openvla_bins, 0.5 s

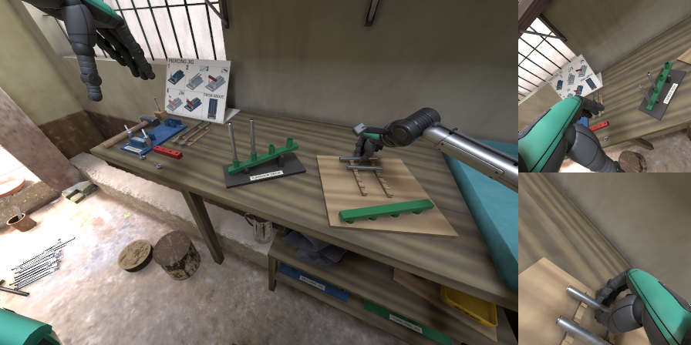R 342 -51 604, 5 66 75, 11 -75 65, 7, tips 15 35 124, 24 57 126, 6 58 125, -10 41 61, -21 40 55. L -227 -154 304, 4 75 66, -20 65 -73, 96, tips 15 12 123, 21 -106 124, 4 -106 125, -13 -107 122, -28 -104 102. Base. Camera 1259, -4 -75 -66

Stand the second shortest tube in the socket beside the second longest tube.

126 120 120 130 128 131 0 128 128 128 128 128 128 128 128 128 128 129 124 127 128 125 128 128 128 128 128 128 255 128 128 128 128 128 128 128 128 128 128 128 128 128 128 128 128 128 128
